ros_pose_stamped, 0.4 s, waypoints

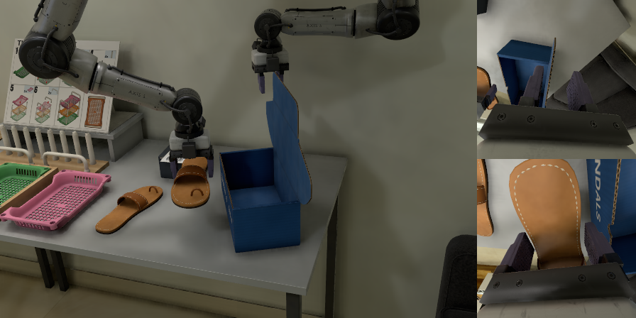R -66 -150 140, 0 0 -100, 17 99 0, 78. L -257 98 277, 0 0 -100, 4 100 0, 38. Base. Camera 1073 -208 712, -89 14 -43, 17 98 -5
right_pose: {position: {x: -0.0663, y: -0.1503, z: 0.1400}, orientation: {x: -0.085, y: -0.996, z: 0.000, w: 0.002}}
right_gripper: {position: 0.0779}
left_pose: {position: {x: -0.2574, y: 0.0985, z: 0.2766}, orientation: {x: 0.020, y: 1.000, z: 0.000, w: 0.001}}
left_gripper: {position: 0.0383}
base: {forward: 0.0000, left: 0.0000, turn_left: 0.000}

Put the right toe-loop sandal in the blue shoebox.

right_pose: {position: {x: -0.0697, y: -0.0628, z: 0.1732}, orientation: {x: -0.043, y: -0.999, z: 0.002, w: -0.002}}
right_gripper: {position: 0.0680}
left_pose: {position: {x: -0.2573, y: 0.0988, z: 0.2766}, orientation: {x: 0.020, y: 1.000, z: 0.000, w: 0.001}}
base: {forward: 0.0001, left: 0.0000, turn_left: 0.000}
